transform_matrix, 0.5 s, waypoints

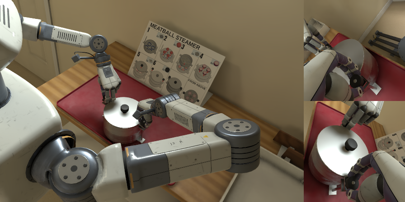R 501 -100 128, 0 1 -100, 46 89 1, 21, tips 12 27 124, 24 62 125, 7 64 125, -10 43 56, -22 42 50. L 504 99 127, 0 -1 -100, 38 93 -1, 21, tips 16 -28 124, 24 -64 125, 6 -63 125, -10 -43 56, -22 -42 51. Base. Camera -104 -450 952, 62 34 -71, 58 -80 12
right matrix: -0.889 0.457 0.001 0.501 0.457 0.889 0.005 -0.100 0.002 0.005 -1.000 0.128; gripper: 0.021; thumb: 0.012 0.027 0.124; index: 0.024 0.062 0.125; middle: 0.007 0.064 0.125; ring: -0.010 0.043 0.056; little: -0.022 0.042 0.050
left matrix: -0.925 0.379 0.000 0.504 0.379 0.925 -0.006 0.099 -0.002 -0.005 -1.000 0.127; gripper: 0.021; thumb: 0.016 -0.028 0.124; index: 0.024 -0.064 0.125; middle: 0.006 -0.063 0.125; ring: -0.010 -0.043 0.056; little: -0.022 -0.042 0.051
base: 0.000 0.000 0.000

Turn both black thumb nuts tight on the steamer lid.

right matrix: -0.720 0.694 -0.001 0.502 0.694 0.720 0.003 -0.099 0.003 0.001 -1.000 0.128; gripper: 0.005; thumb: 0.021 0.055 0.114; index: 0.021 0.049 0.120; middle: 0.006 0.052 0.120; ring: -0.011 0.043 0.056
left matrix: -0.780 0.626 -0.001 0.503 0.626 0.780 0.003 0.099 0.003 0.001 -1.000 0.127; gripper: 0.005; thumb: 0.016 -0.059 0.112; index: 0.021 -0.049 0.120; middle: 0.006 -0.053 0.120; ring: -0.011 -0.042 0.056; little: -0.021 -0.042 0.051
